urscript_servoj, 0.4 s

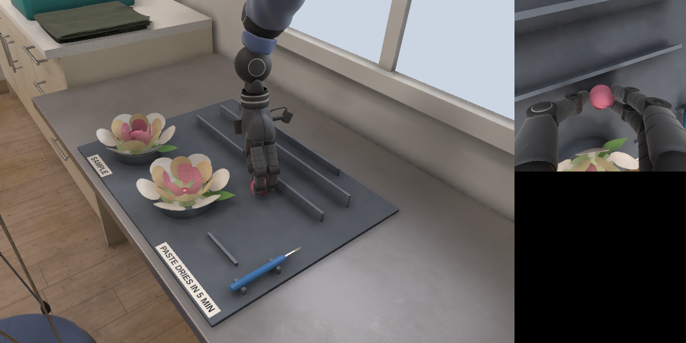R joints 79 59 -122 104 -63 -18 -96, 532 -511 38, -14 -18 -98, -63 -75 22, 34, tips 0 -29 177, 15 27 178, -15 28 178. Torso joints 920. Base. Camera -132 -900 634, 69 41 -60, 53 -85 3
servoj([1.3722, 1.0346, -2.1379, 1.8129, -1.0969, -0.3059, -1.6677])
rq_move(198)
set_thumb([0.000, -0.029, 0.177])
set_index([0.015, 0.027, 0.178])
set_middle([-0.015, 0.028, 0.178])
set_torso([0.920])
set_base([0.000, 0.000, 0.0000])

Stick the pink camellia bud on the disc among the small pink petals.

servoj([1.3794, 1.0400, -2.1356, 1.8216, -1.1057, -0.3052, -1.6647])
rq_move(225)
set_thumb([0.000, -0.024, 0.176])
set_index([0.015, 0.026, 0.178])
set_middle([-0.015, 0.026, 0.178])
set_base([0.000, 0.000, 0.0004])
